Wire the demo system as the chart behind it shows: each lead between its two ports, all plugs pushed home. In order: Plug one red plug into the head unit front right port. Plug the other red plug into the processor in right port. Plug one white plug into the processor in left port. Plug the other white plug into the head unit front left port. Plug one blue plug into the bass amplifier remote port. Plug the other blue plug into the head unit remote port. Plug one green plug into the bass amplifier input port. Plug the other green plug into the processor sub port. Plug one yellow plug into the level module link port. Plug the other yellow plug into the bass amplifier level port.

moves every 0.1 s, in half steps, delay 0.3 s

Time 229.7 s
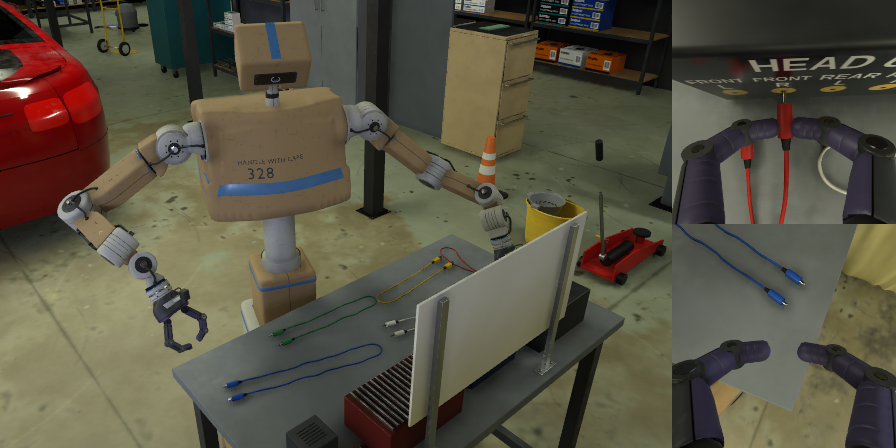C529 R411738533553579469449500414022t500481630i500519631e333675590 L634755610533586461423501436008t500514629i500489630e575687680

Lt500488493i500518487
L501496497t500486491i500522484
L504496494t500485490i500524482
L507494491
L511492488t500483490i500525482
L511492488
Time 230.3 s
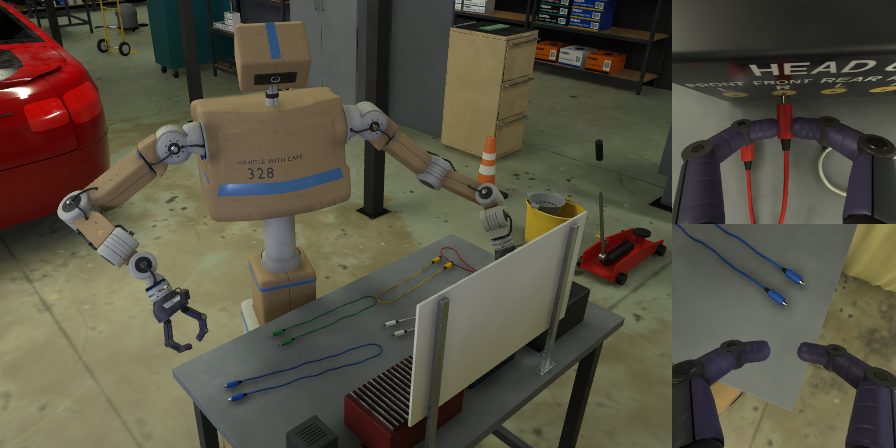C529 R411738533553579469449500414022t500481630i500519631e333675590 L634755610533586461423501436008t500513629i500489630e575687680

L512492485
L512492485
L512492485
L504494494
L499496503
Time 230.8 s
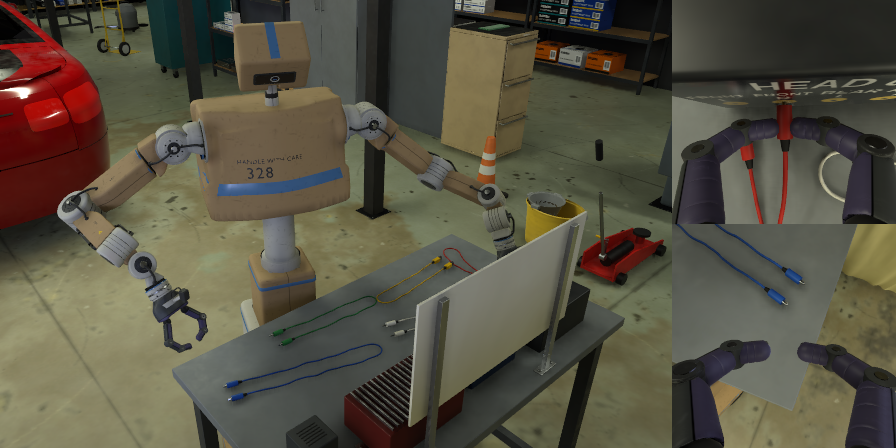C529 R411738533553579469449500414022t500481630i500519631e333675589 L635754608533586461423501436008t500513629i500488630e576687676

L496496506
hold
Lt500487491i500522484
Lt500491494i500517489
Lt500492495i500515491
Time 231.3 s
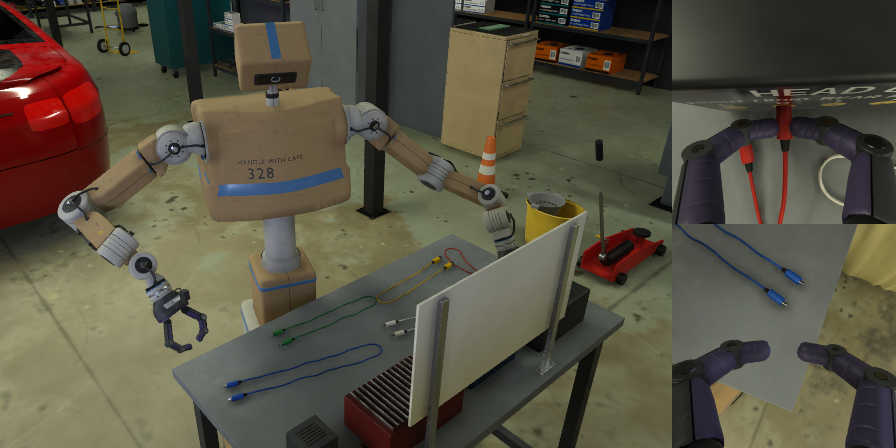C529 R411738532553579469449500414022t500481630i500519631e333675590 L635754608534586461423501436007t500512630i500488631e576687678

L497498503t500496498i500508496
Lt500499500i500501500
Lt500502500i500498500
L497498503t500504500i500496500
L496488506t500507500i500493499
L493472509t500506500i500493500
L490456520t500503500i500496500
L489442534498502501500i500499500
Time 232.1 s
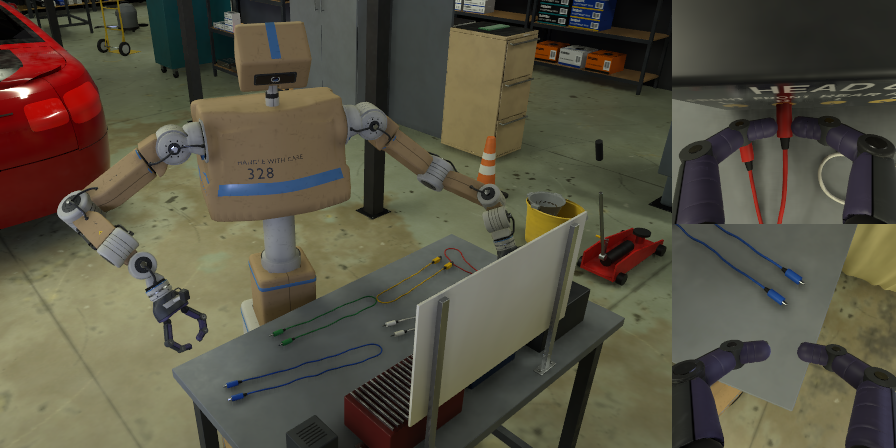C529 R411738533553579469449500414022t500481630i500519631e333675590 L635754608533586461423501436013t500516630i500486631e576687678

L491444552t500499500e495488544
L496462567498502501500e488494549
L501482568498502501500
L502494554
L502496535
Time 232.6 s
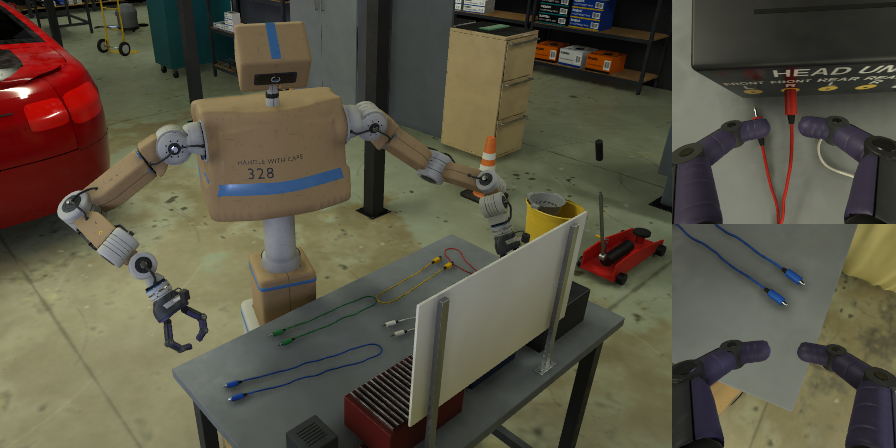C529 R411738533553579469449500414022t500481630i500519631e333675590 L633743617533585460423500436022t500520630i500481631e575685689

hold
L499498504
hold
hold
hold
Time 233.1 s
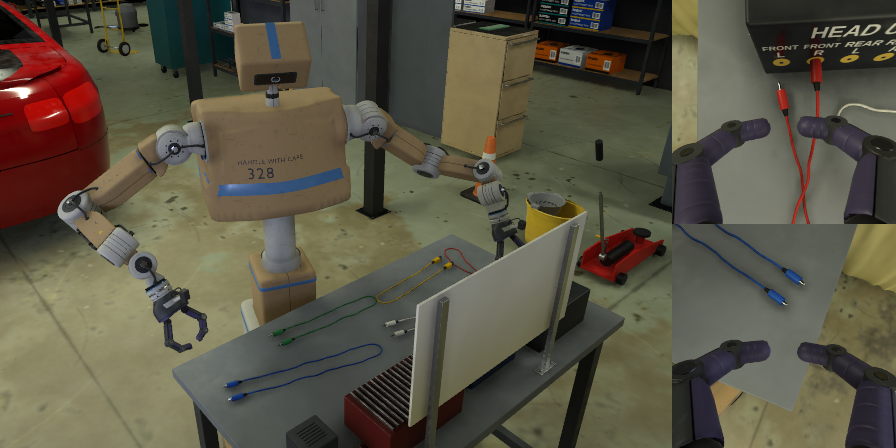C529 R411738533553579469449500414022t500481630i500519631e333675589 L634742626533585459422499437022t500519630i500481631e573684694

L503512497499504498500
L509530488499510498500
L513542483500514500500
L515546482500516500500
L515550482499518498500
L512548485499516498500
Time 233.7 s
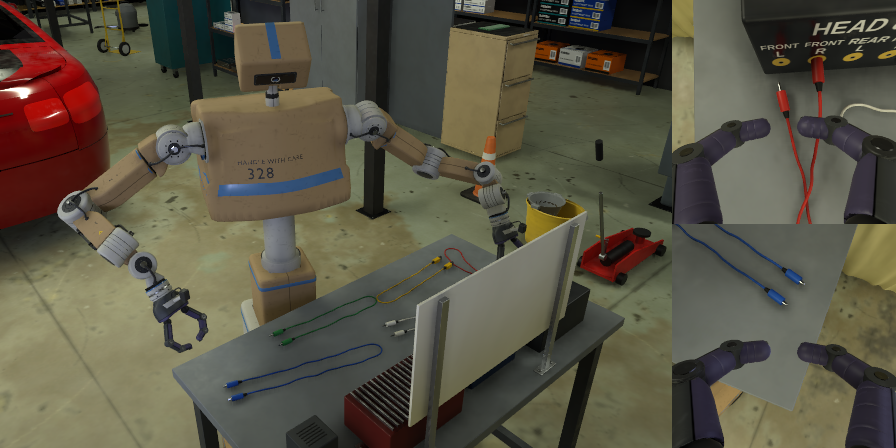C529 R411738533553579469449500414022t500481630i500519631e333675590 L635747624531585457419500441022t500519630i500481631e574684691

L507542491499510498500
L504534494
L501528497502502499500
L499522498
L500512500
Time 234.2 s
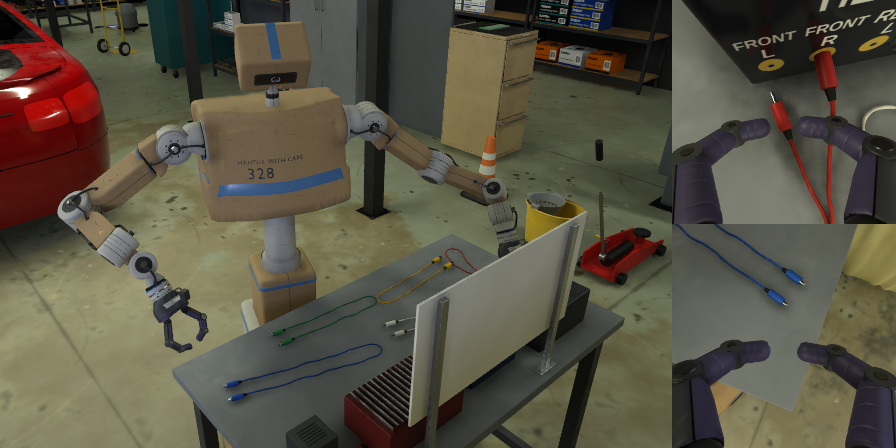C529 R411738533553579469449500414022t500481630i500519631e333675590 L639759620526585453413500451022t500519630i500481631e577685682

hold
hold
hold
L501500496
L504498492
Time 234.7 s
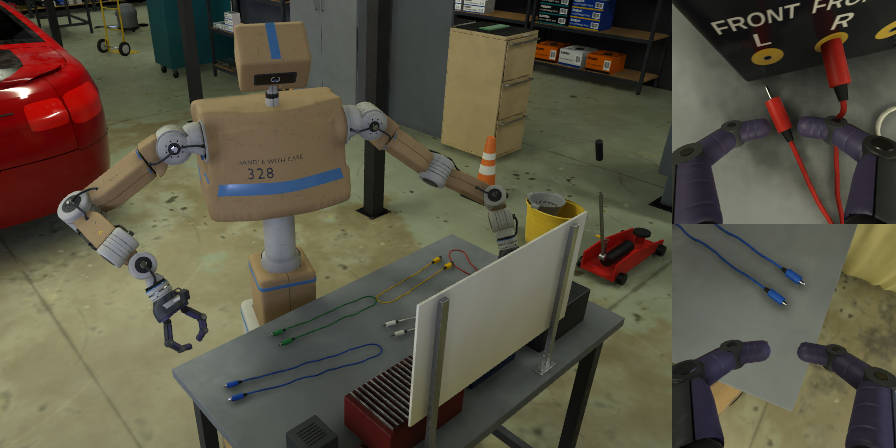C529 R411738533553579469449500414022t500481630i500519631e333675590 L639763620526585454412500452021t500519630i500481631e577685679

hold
L499498498t500501500
hold
hold
Lt500495500i500505500
hold
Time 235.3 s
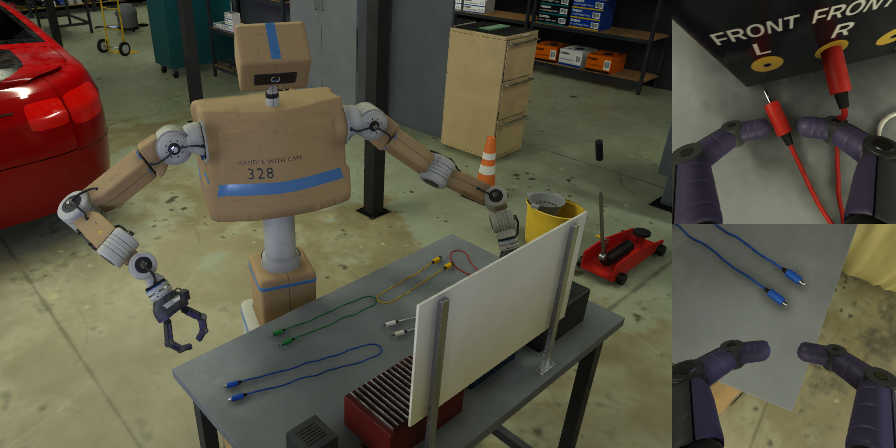C529 R411738533553579469449500414022t500481630i500519631e333675590 L639763619526585454412500452022t500520630i500481631e577685678

Li500505500
Lt500497500i500505500
Lt500497500i500505500
Lt500498498i500506497
Lt500491494i500516490
Lt500484490i500524482
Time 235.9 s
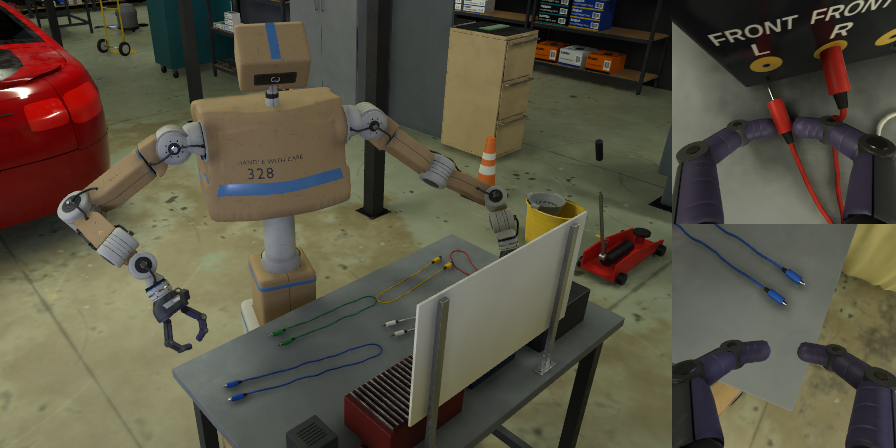C529 R411738533553579469449500414022t500481630i500519631e333675590 L639763618526585454412500452012t500515630i500486631e577685678

Lt500484490i500525482
L501490502t500484490
L501482502t500484490
L500474500t500483490i500526481
L498470501t500483489i500526480
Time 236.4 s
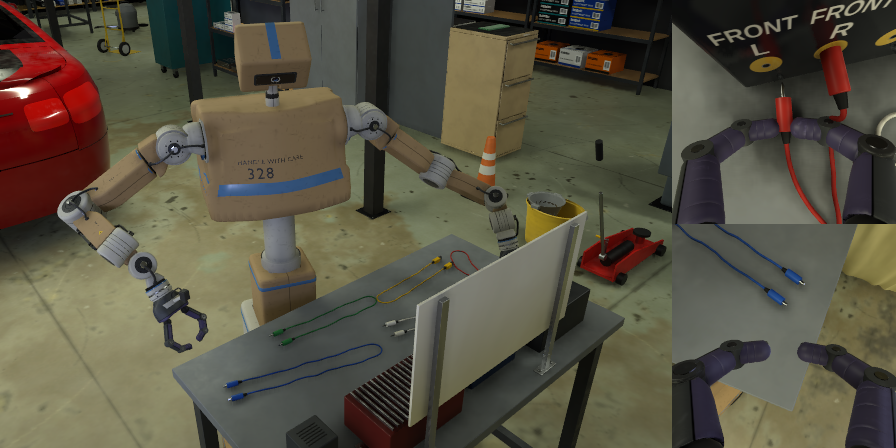C529 R411738533553579469449500414022t500481630i500519631e333675590 L639763618526585454412500452008t500513629i500489630e577685678

L498478501
hold
L497490499
hold
L497488499
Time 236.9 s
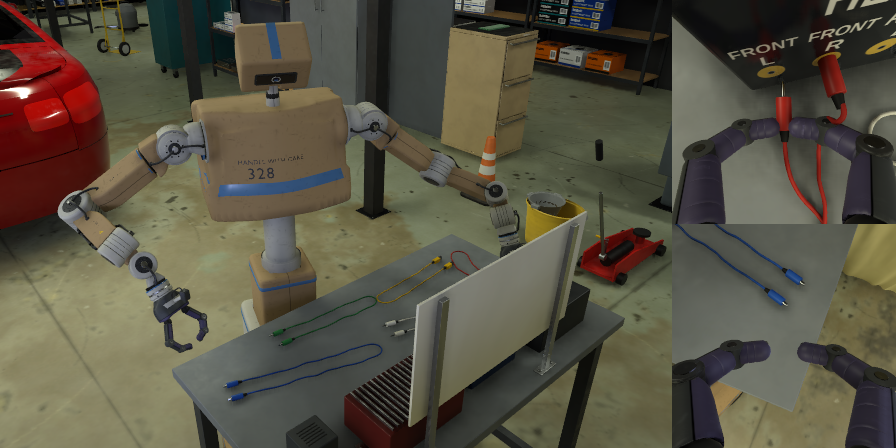C529 R412738533553579469449500414022t500481630i500519631e333675590 L639759619526585454412501452007t500512630i500489631e577685681

L497476499
L497460497
L488440489493498498500t500483488i500528479
L470432481489496498500
L440444464484494497500
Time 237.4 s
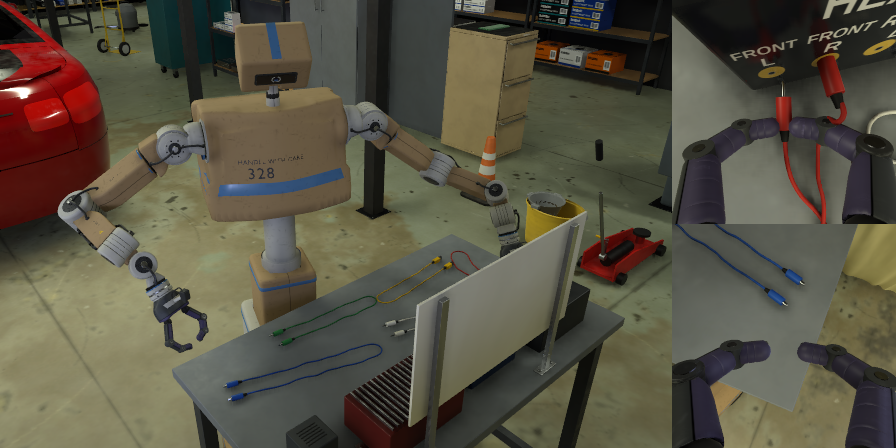C529 R412738533553579469449500414022t500481630i500519631e333675590 L640757619526585454412501452007t500512630i500489631e578684682

L415460447482494496500e449540531
L396476433479494495500
L387484426479492495500
L383492423484492497500
L383494423491492499500
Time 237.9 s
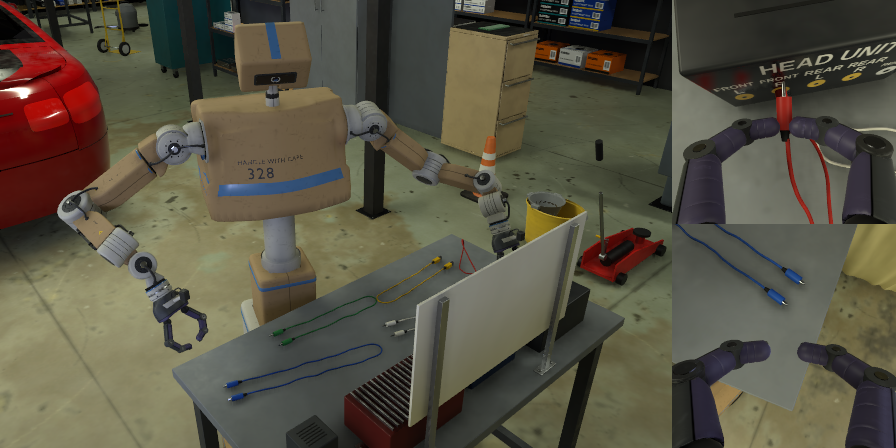C529 R411738533553579469449500414022t500481630i500519631e333675590 L627743610531578446415498448007t500513630i500489632e568691690

L383496421499492503500
L385498420506490504500e460538440
L389502421513492506500e473530423
L394508423518492508500e481522411
L406518425518494508500e498508411
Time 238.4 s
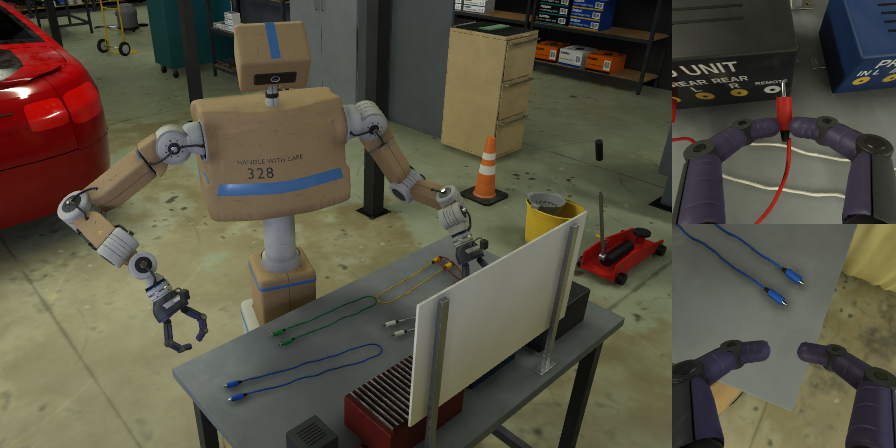C529 R411738533553579469449500414022t500481630i500519631e333675590 L598742590536574443419495442007t500513630i500489632e552704682

L425532438515496507500e506498421
L457544458513496506500e506496445
L486544478e505496466
L502528493503500501500
L503510501
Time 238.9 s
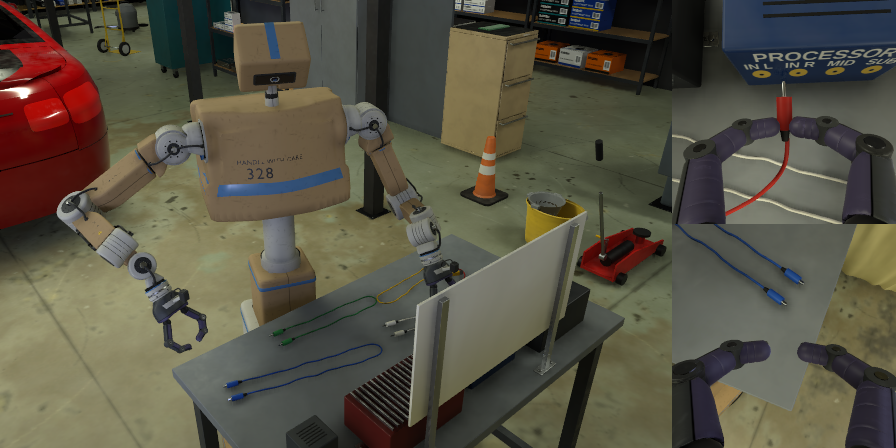C529 R411738532553579469449500414022t500481630i500519631e333675590 L574748571534583457423499436007t500513630i500489632e551706662

hold
hold
hold
hold
L501498504
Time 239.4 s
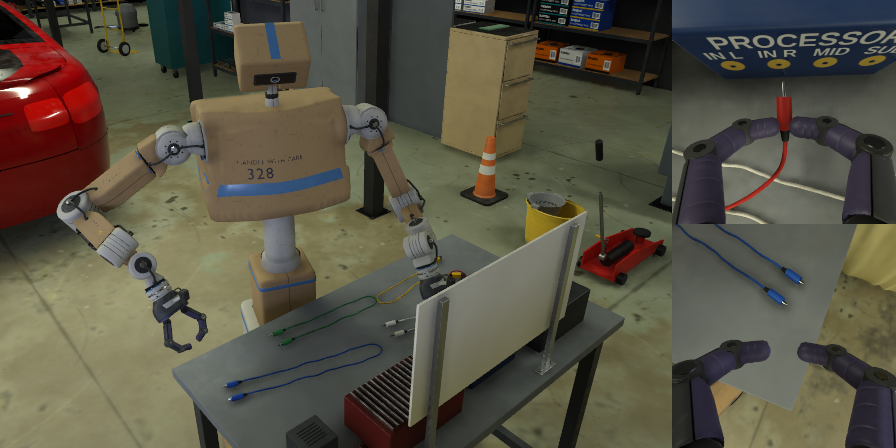C529 R411738532553579469449500414022t500481630i500519631e333675590 L573753569534585459423500436007t500513630i500489632e552706661

L504498505
hold
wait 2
L504498499503500503500
L506500498509498507500
L508500497512498511500
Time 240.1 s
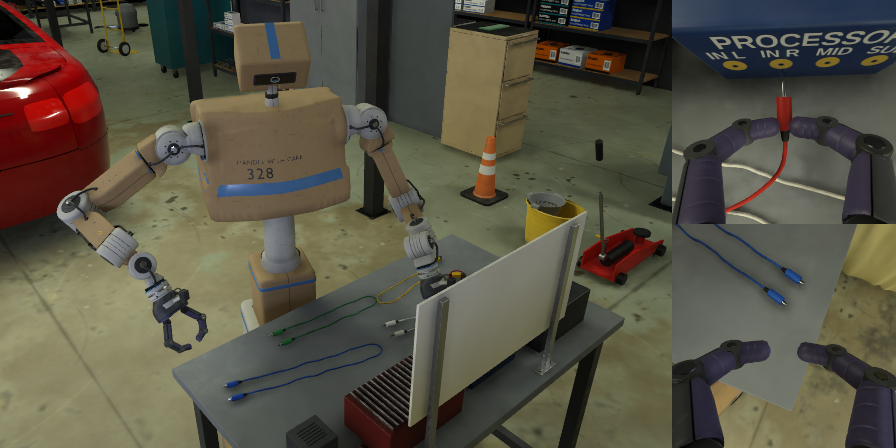C529 R411738532553579469449500414022t500481630i500519631e333675590 L574753569534585459423500436007t500513630i500489632e552706661

L507500495512500511500
L508498493
L509498490
L510498492
L510496492
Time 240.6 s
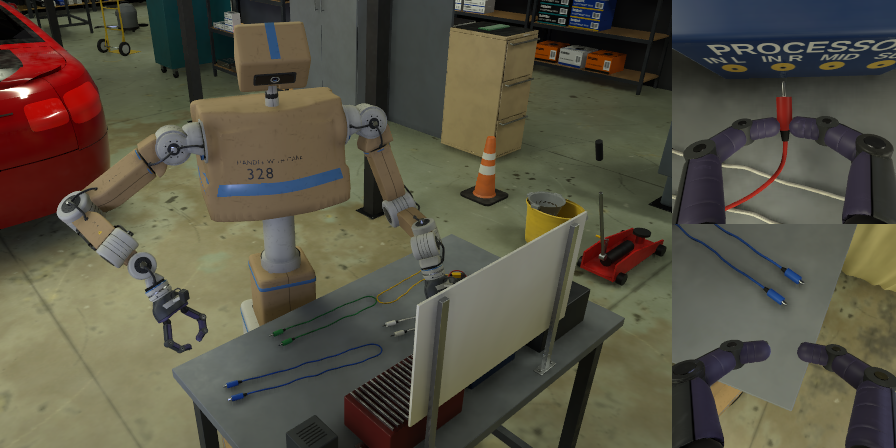C529 R411738532553579469449500414022t500481630i500519631e333675590 L575754568528590466424499436007t500513630i500489632e546707653

L508496493
L507498495
L506498498
hold
L502496499
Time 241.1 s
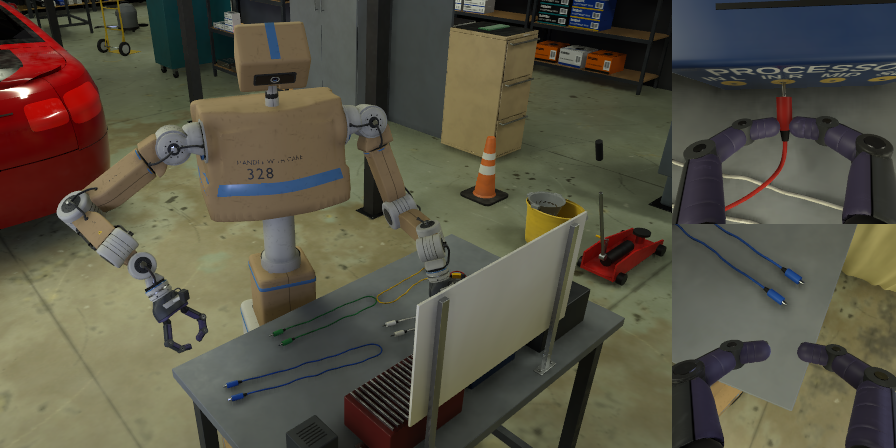C529 R411738532553579469449500414022t500481630i500519631e333675590 L577754566528590466424500435007t500513630i500489632e547706651

hold
hold
L505496496
L508494493
L511494490
L509496490
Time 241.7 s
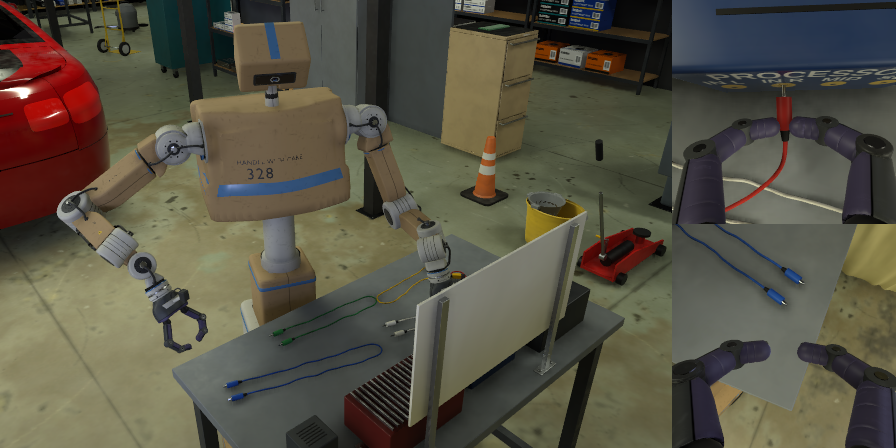C529 R411738533553579469449500414022t500481630i500519631e333675590 L578754566528590466424500435007t500513630i500489632e547706650

L512494487
L514492485
hold
L508496493
L503496501
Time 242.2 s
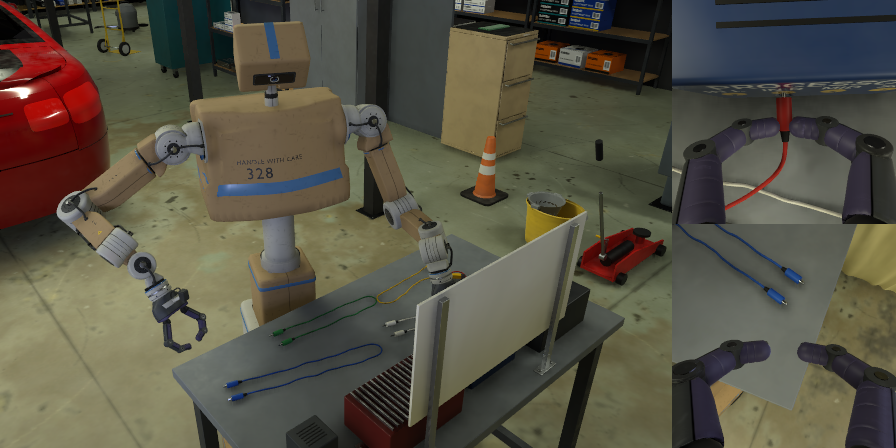C529 R411738533553579469449500414022t500481630i500519631e333675589 L579754564528590467423500436007t500513630i500489632e548705648

L496498506
L496498508
hold
L496498506
hold
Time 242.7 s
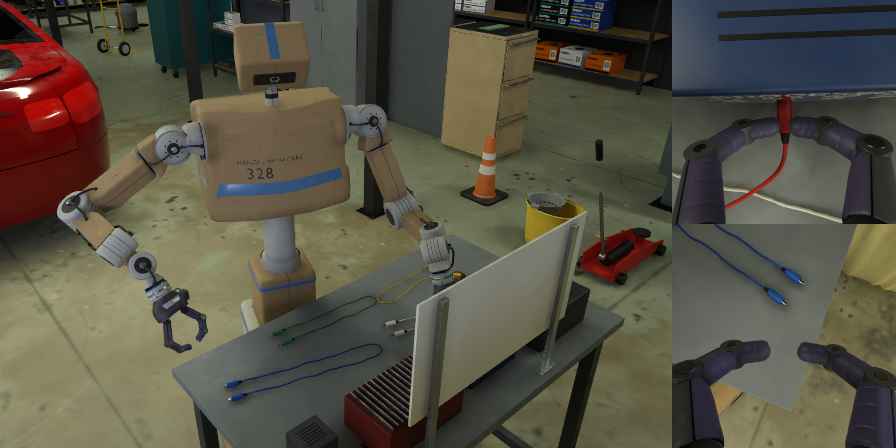C529 R411738532553579469449500414022t500481630i500519631e333675590 L580754563528590466424500435007t500512630i500489632e548705648

Lt500486490i500522484
Lt500495497i500509496
Lt500501500i500499500
Lt500503500i500497500
L496494506t500506500i500494500
L494474508t500508500i500491499
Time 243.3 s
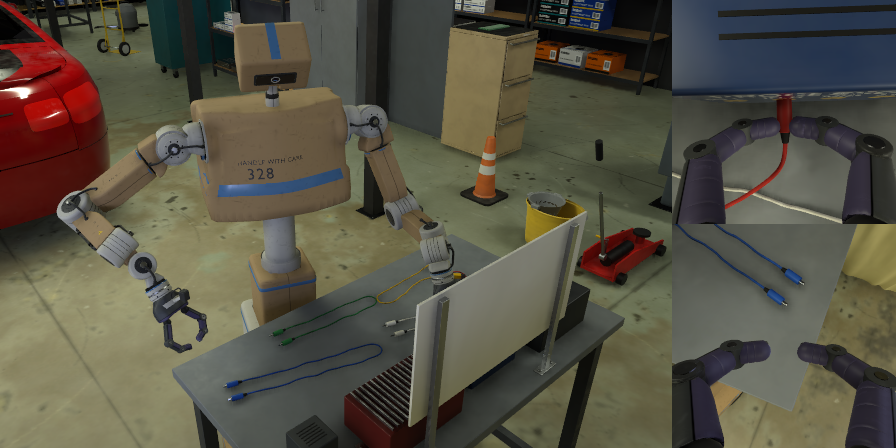C529 R411738532553579469449500414022t500481630i500519631e332675590 L580754563528590466424500435007t500513631i500489632e548705649

L489456512500502500500t500504500i500493499
L477450519494514494500i500497499
L466456523485528486500
L462470524481540483500e493514564
L461482520483548483500
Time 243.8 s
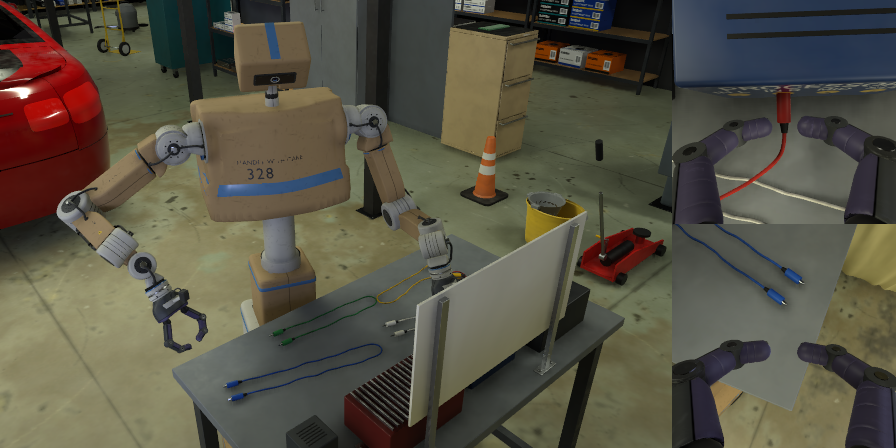C529 R411738532553579469449500414022t500481630i500519631e333675590 L577748565528589465423499437023t500520631i500481631e543707650

L462492518488552483500
L461498516490554484500
L462500513493554486500e515496535
L466500512496556489500e526490520
L468502511501556491500e535486502
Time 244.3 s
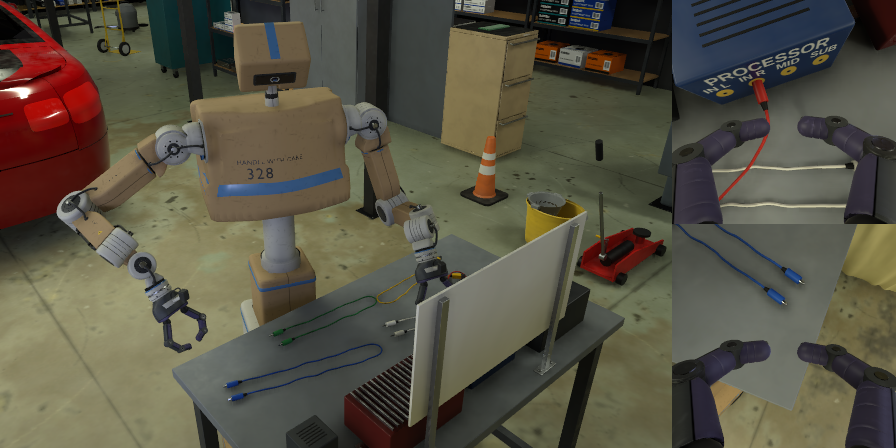C529 R411738533553579469449500414022t500481630i500519631e333675590 L567742569523579444405506470022t500520631i500481631e543710665

L470504511506556492500
L472504510508556493500e558476477
L472504510509556497500e575464473
L474506509513556500500e584452468
L476508509515556501500e581444460
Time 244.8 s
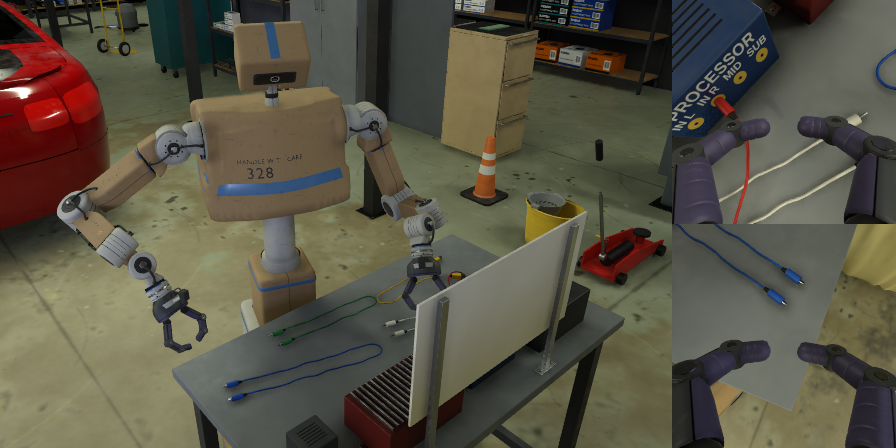C529 R411738532553579469449500414022t500481630i500519631e333675590 L558743572502578438403516518022t500519631i500481631e552706667

L477510508516556503500e570442452
L477512508515556505500e557446446
L480514505513554508500e546448437
L482518504514554510500e534448428
L488520502512550509500e521452427
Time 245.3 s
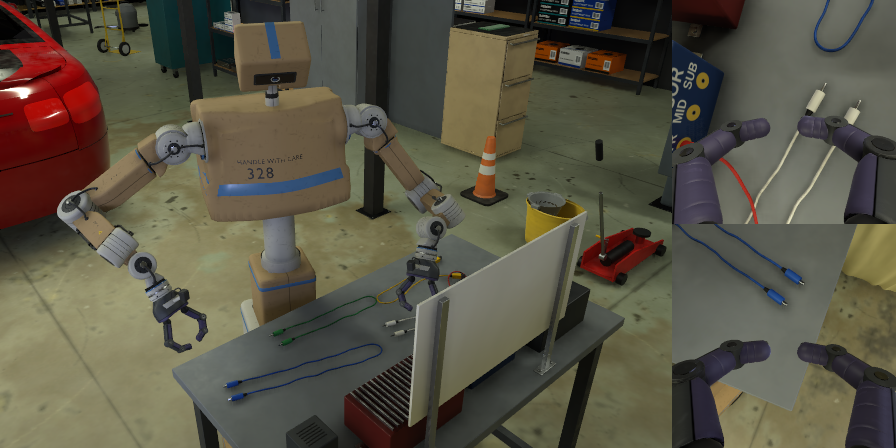C529 R411738532553579469449500414022t500481630i500519631e333675590 L550745574475584452423513563022t500519631i500481631e569694658

L492522503510544509500e512454428
L496524501506530506500e503466444
L498524501503518503500e498478458
L499516503
L501506502500502500500
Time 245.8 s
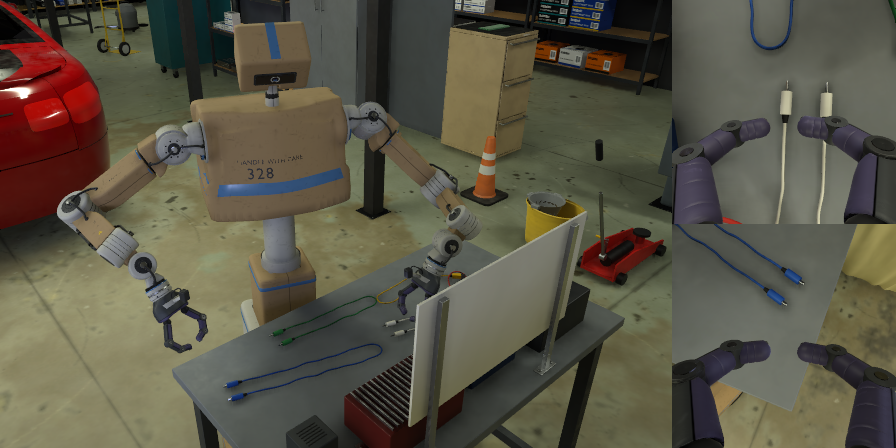C529 R411738532553579469449500414022t500481630i500519631e333675590 L546751574453585477457501590022t500519631i500481631e575683641

L501498502
hold
hold
L499498503
hold
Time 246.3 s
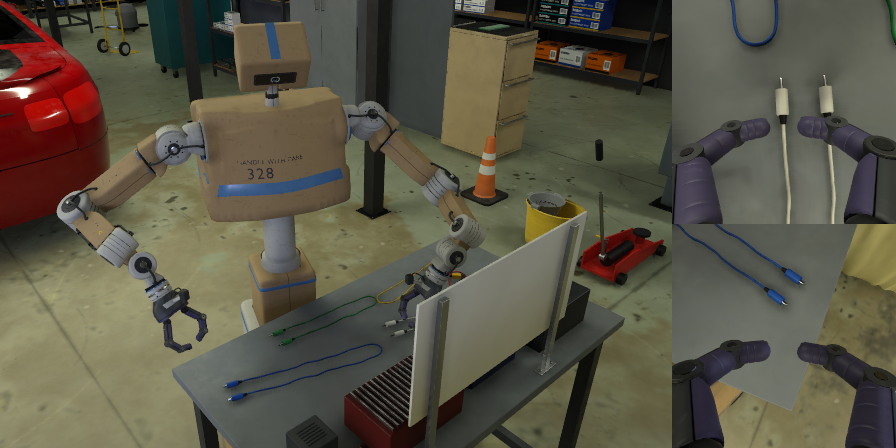C529 R411738532553579469449500414022t500481630i500519631e332675590 L546754574451585480462500592022t500519631i500481631e574682639

L497498503
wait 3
L487506492
L473516484498498501500e490502482
L476524487e488502485
L490528495
